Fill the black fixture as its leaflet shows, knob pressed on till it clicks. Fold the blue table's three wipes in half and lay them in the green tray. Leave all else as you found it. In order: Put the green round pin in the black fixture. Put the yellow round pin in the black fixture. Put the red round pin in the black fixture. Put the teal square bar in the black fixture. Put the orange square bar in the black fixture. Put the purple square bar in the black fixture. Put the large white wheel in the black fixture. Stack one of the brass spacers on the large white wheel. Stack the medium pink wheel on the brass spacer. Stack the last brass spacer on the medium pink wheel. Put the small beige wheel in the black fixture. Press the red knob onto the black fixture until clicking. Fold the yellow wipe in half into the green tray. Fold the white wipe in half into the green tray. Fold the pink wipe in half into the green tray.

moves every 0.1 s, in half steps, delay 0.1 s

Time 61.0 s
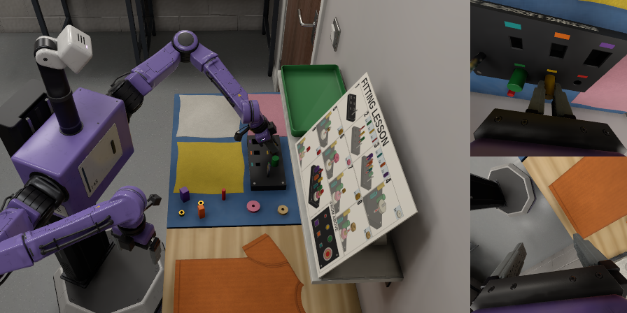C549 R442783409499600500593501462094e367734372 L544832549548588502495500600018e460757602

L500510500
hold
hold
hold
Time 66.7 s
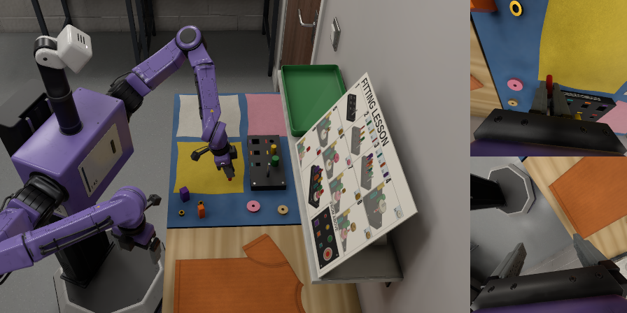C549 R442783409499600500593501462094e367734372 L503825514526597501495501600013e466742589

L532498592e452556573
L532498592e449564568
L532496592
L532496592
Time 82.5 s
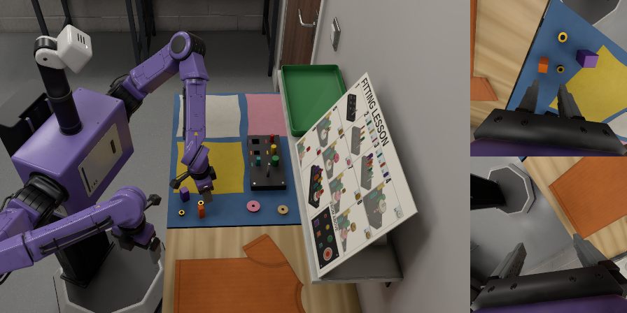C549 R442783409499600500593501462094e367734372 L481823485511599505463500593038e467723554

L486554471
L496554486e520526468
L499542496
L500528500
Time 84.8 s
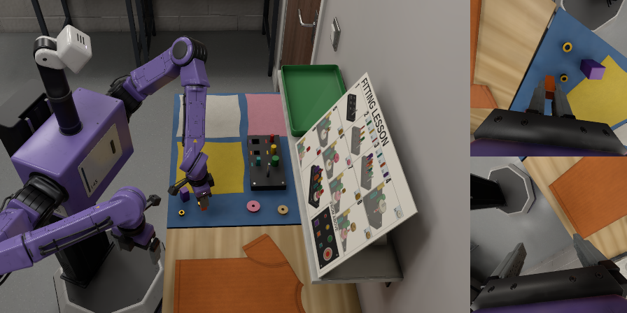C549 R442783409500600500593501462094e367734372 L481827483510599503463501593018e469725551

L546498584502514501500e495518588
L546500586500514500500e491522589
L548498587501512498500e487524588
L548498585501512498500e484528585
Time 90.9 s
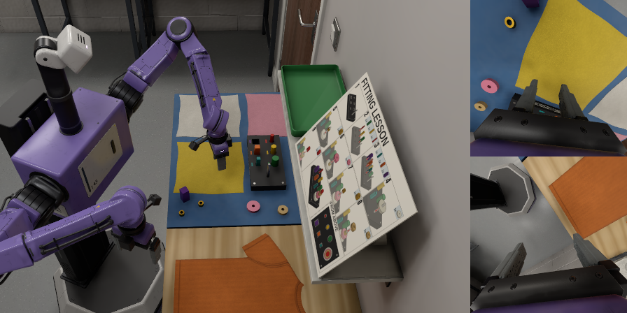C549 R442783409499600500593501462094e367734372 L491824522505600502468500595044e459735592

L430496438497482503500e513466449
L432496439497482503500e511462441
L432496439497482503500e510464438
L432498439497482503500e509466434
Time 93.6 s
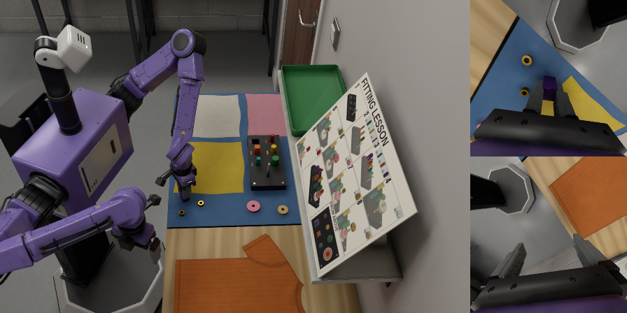C549 R442783409499600500593501462094e367734372 L462835497500600500446500584024e468724560

L506456508
L517456521500504500500e481498553
L531464538500508500500e482510568
L545480555500512500500e487524582
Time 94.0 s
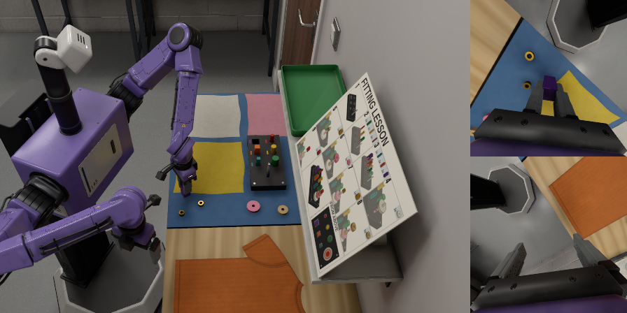C549 R442783409500600500593501462094e367734372 L464828499500600500447500585024e464723566

L556490566500516500500e484532583
L560498572502518499500e484540583
L562500574502518499500e481544580
L560500574502518499500e478546575
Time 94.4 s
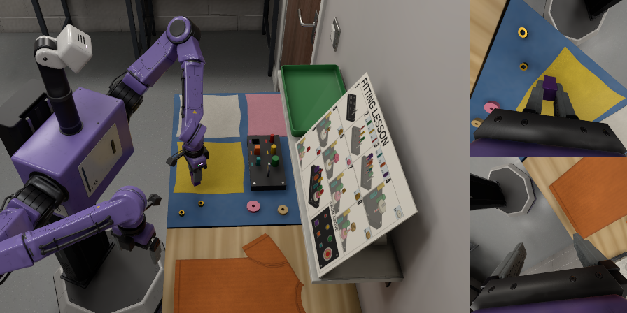C549 R442783409499600500593501462094e367734372 L473826510500600499455501589024e462728582

L560498572502518501500e476546570
L562500572502520499500
L562500574502518499500
L562500574502518499500
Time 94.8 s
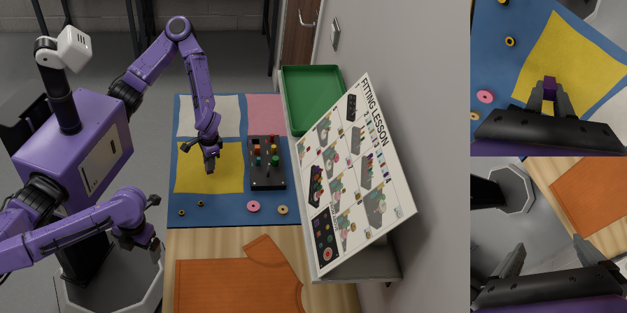C549 R442783409500600500593501462094e367734372 L484825523500600499465500594024e458737595

L562498574500518500500e476550547
L562498572500518500500e478560546
L562498574502518499500e481574543
L562500574502518499500e486580535
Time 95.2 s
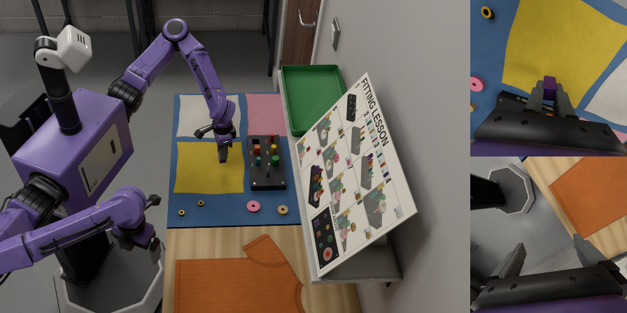C549 R442783409500600500593501462094e367734372 L496825536500600499477501597024e453747605

L564498575502518499500e488576528
L564500575502518499500e491558518
L564500573502518499500
L567504563
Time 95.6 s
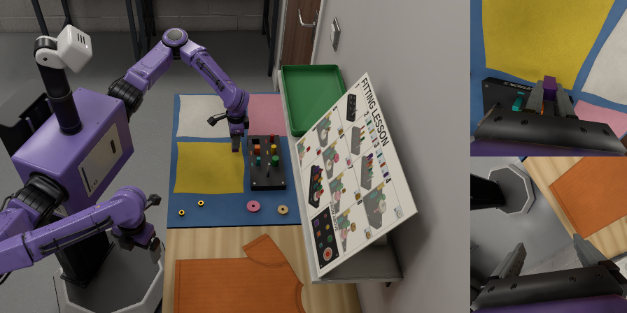C549 R442783409500600500593501462094e367734372 L507825549500600499488501599024e451761611

L570506552501508498500
L566508540
L558508529
L542506520
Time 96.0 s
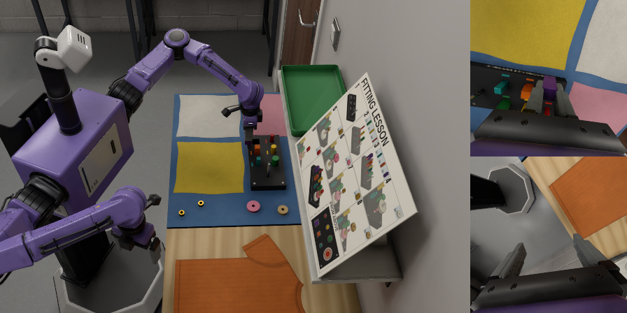C549 R442783409500600500593500462094e367734372 L520826559500600499495501600024e453759609

L528504512
L513502506
hold
hold
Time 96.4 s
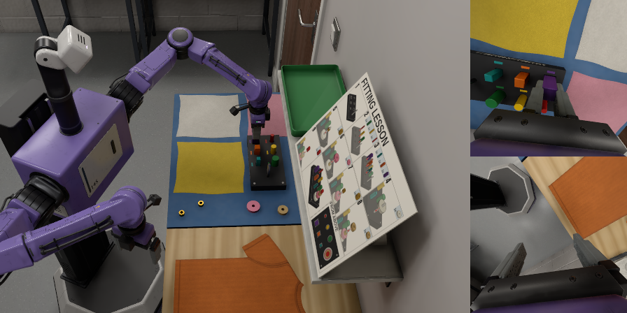C549 R442783409499600500593501462094e367734372 L526827562500600500495500600024e456756606

hold
L499500502
L499504502
L499508502
L499510502
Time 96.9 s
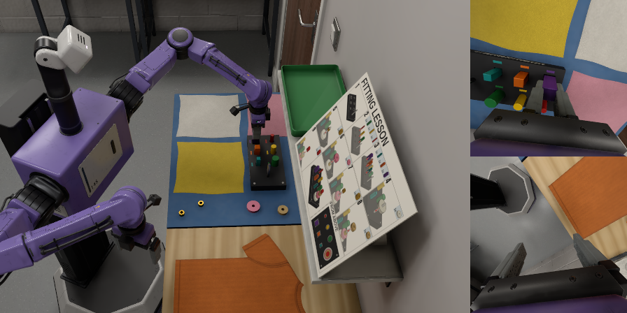C549 R442783409499600500593501462094e367734372 L526828562501600500495500600024e456756606

L500510500
L500510500
L500512500
L500514500
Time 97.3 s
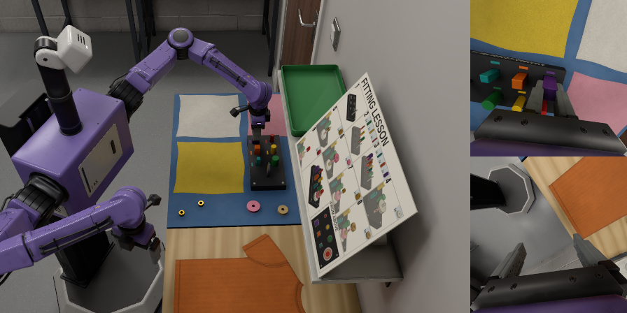C549 R442783409499600500593501462094e367734372 L526830562501600500495500600024e456756606

L500512500
L500510500
L498510499
L498512501
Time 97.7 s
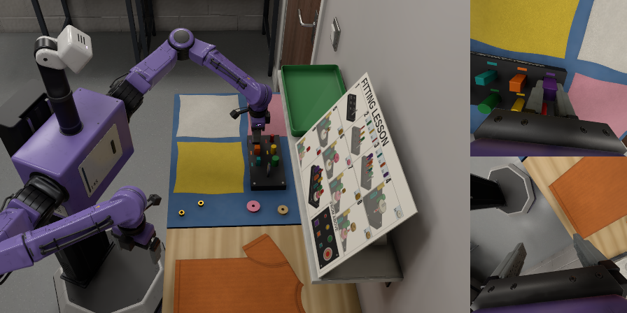C549 R442783409499600500593501462094e367734372 L526832562501600500495501600024e456756606

L500510500
hold
hold
hold
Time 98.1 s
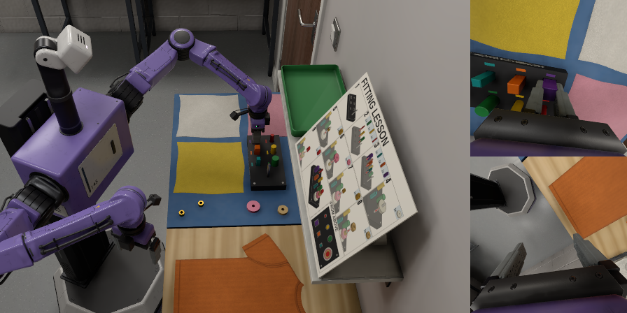C549 R442783409500600500593501462094e367734372 L526834562501600500495500600024e457757605

L499500502502500501516
hold
hold
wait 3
L501492498499500498500
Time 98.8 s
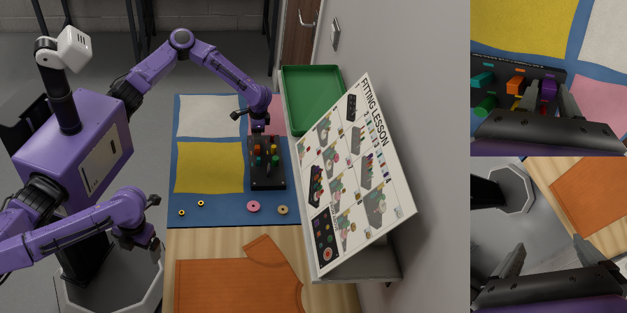C549 R442783409499600500593501462094e367734372 L526834563500600500495500600040e457756605

L501484498499500496500
L500466500499500489500
L504454499500500485500e475518522
L516452496500500477500e477522521
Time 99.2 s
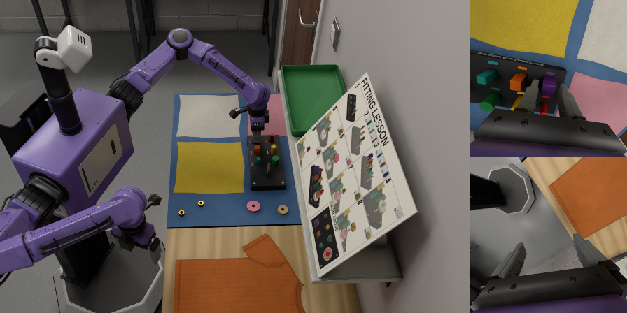C549 R442783409499600500593501462094e367734372 L526830562505600500495500600040e455757607

L529462492501500473500e486516513
L543478488503500470500
L553488484504500466500
L555494483502500465500
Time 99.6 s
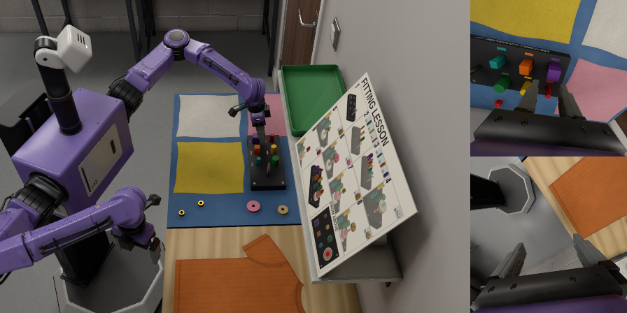C549 R442783409499600500593501462094e367734372 L531824561519598500495501600040e452760609

L557496483502500465500
L566500480502500471500
L578506477502500478500
L587516473502500486500
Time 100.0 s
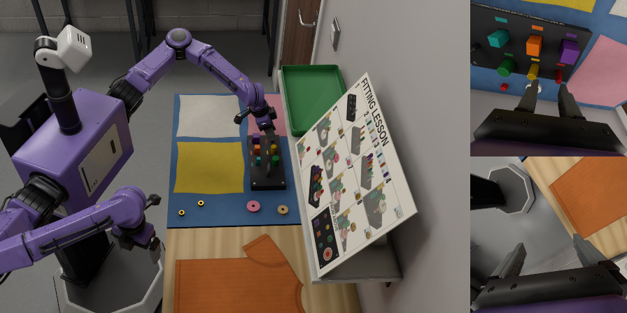C549 R442783409500600500593500462094e367734372 L543823557541591502495500600040e454758607

L589526472500500494500
L587538473499500504500e573490419
L580546475499500512500e573508415
L566548480498500514500
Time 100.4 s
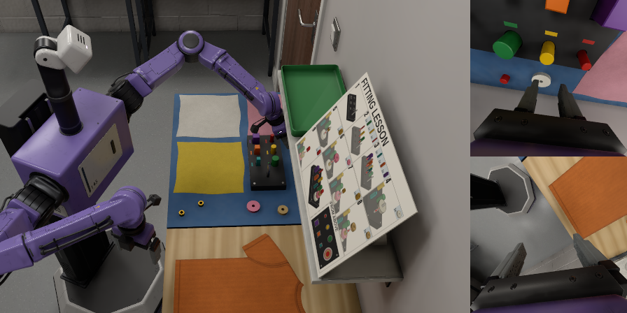C549 R442783409500600500593500462094e367734372 L559828552542591502494500600040e466751594

L555542483498502514500
L537530488
L524518490498500506500
L512508495
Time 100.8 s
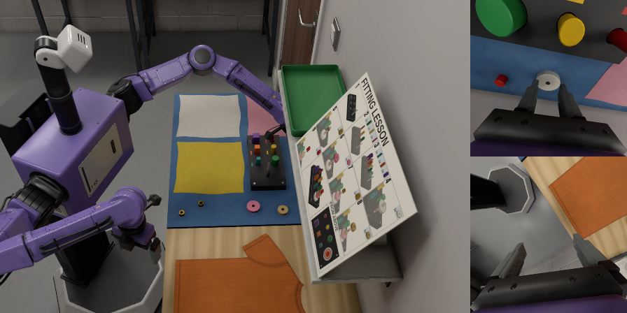C549 R442783409499600500593501462094e367734372 L568835549535594502495500600040e476755581

hold
hold
hold
L500500500500500500534
hold
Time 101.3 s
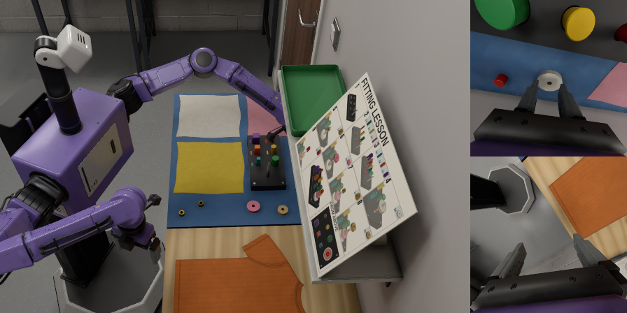C549 R442783409499600500593501462094e367734372 L569836549534594501495500600040e478756579

L502504501
L504506501499500502500
L504510501
L504512501501502504500
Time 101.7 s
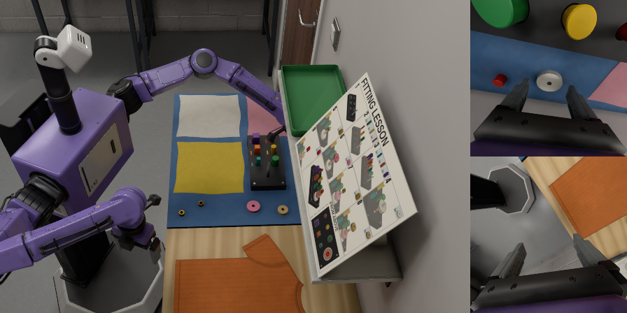C549 R442783409499600500593501462094e367734372 L570836549533594501494501600074e478756578

L504512501501502504500
L506512502501500504500
L506512500499500504500
L506512500499500504500
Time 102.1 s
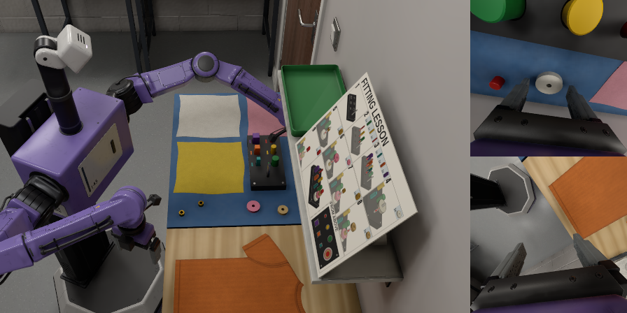C549 R442783409499600500593501462094e367734372 L571839549531595502495500600074e479758576

L506512500499500504500
L506512502
L506510502501500502500
L504506501501500502500
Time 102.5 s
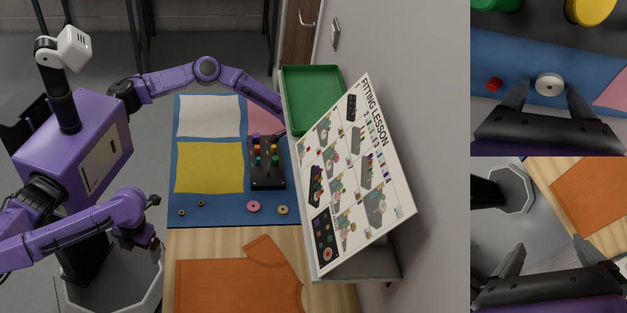C549 R442783409500600500593501462094e367734372 L572841549529596501495501600074e481761573

L502504501
hold
hold
hold
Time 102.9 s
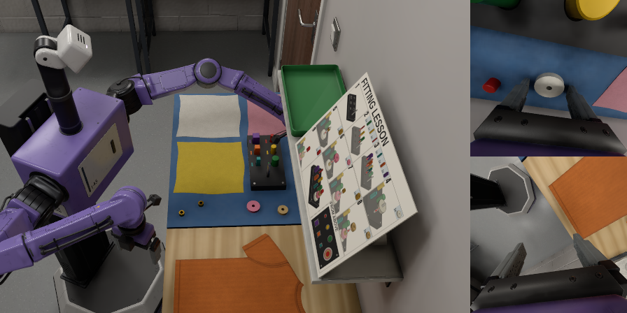C549 R442783409499600500593501462094e367734372 L572842549528596501495500600074e481762572

L500500500500500500460
L500500500500500500460
L500500500500500500460
L500500500500500500490
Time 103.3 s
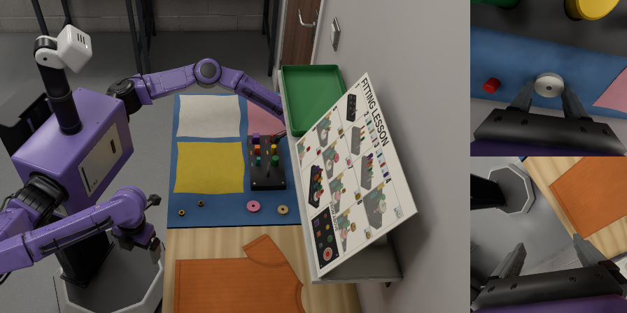C549 R442783409499600500593501462094e367734372 L572842549528596501495500600055e481762572

L500500500500500500490
L500500500500500500490
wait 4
L497492497501500498500
L493484494501500496500
L488470490500500492500
L480458484501500488500
L465448471501500484500
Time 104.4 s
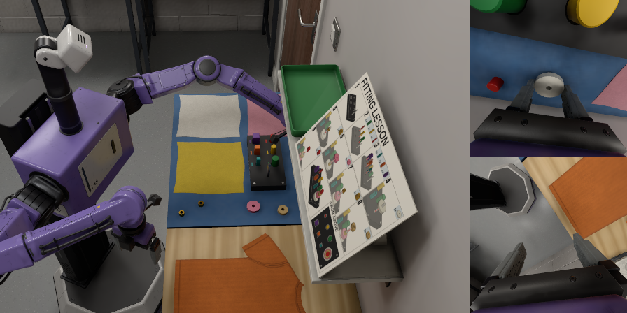C549 R442783409499600500593501462094e367734372 L571840548530595502495500600055e480759574

L450444456501500482500e464448546
L442442448500500479500
L440442443502500480500
L440442443500500485500
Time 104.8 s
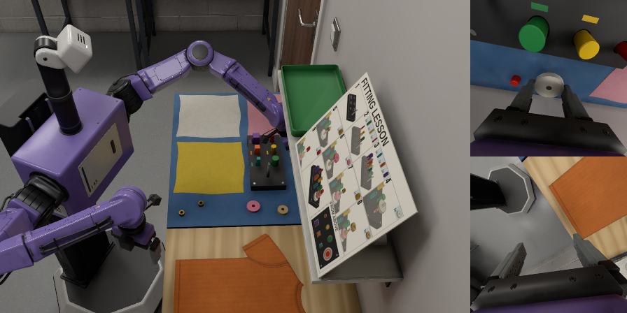C549 R442783409499600500593501462094e367734372 L563830542541591502495500600055e474750582

L439444443
L439446445499500502500
L439452445500500506500e487468494
L442466448501500517500e496476484
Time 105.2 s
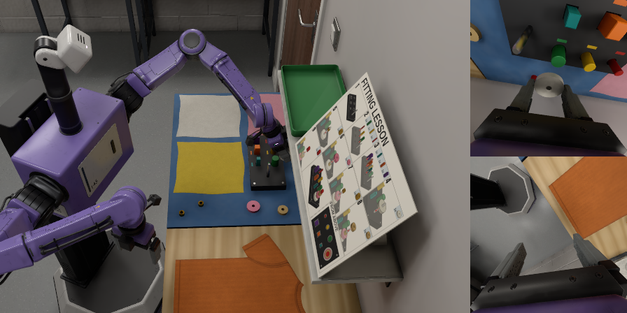C549 R442783409499600500593501462094e367734372 L552819531547588502495501600055e469741584

L445482453499500525500
L452496459498500529500
L458506465499500525500
L469510477499500518500
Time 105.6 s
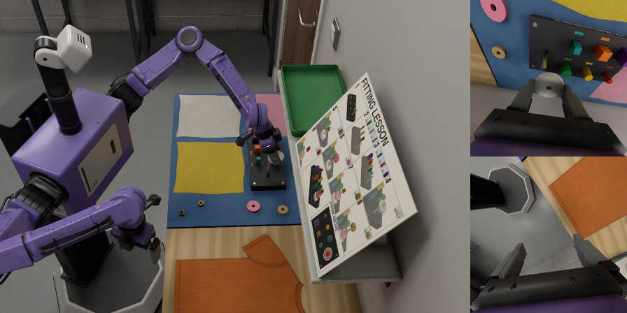C549 R442783409499600500593501462094e367734372 L542815523536593502495500600055e469737581

L479510486499500512500
L490506493
hold
hold
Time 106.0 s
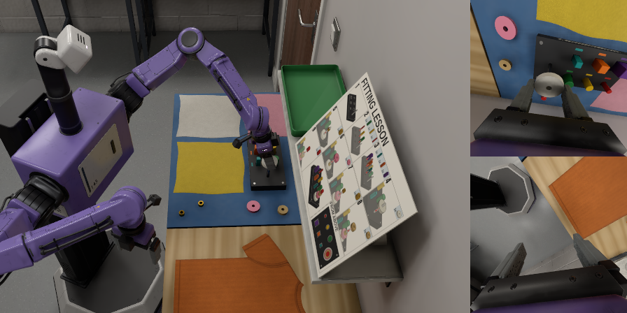C549 R442783409499600500593501462094e367734372 L537816519527596501495500600055e470737579

hold
L500502500
L499504502
L499508502
L499510502
